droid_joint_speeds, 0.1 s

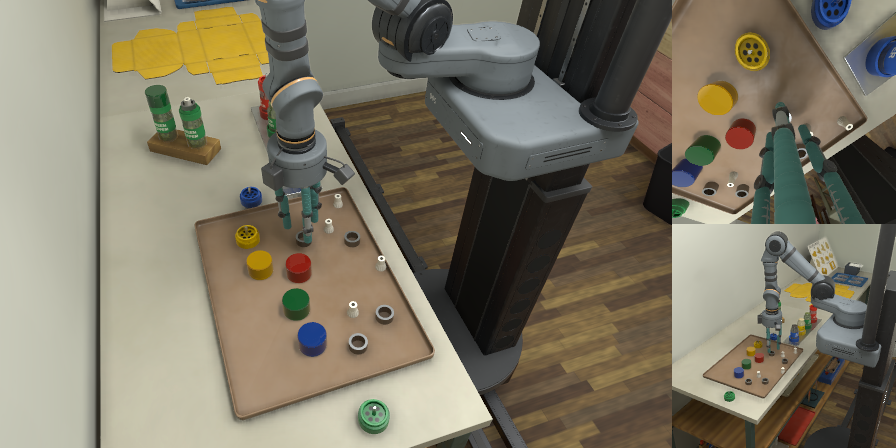R joints 13 -31 41 142 5 -4 14, 437 35 52, -1 -1 -100, 1 -100 1, 48. Torso joints 813. Base. Camera 588 718 766, -21 -67 -71, -95 31 0

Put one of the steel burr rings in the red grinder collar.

[0.52, -0.83, 0.09, -0.21, -0.04, 0.14, 0.29, 0.62, 0.000, 0.000, 0.000, 0.00]
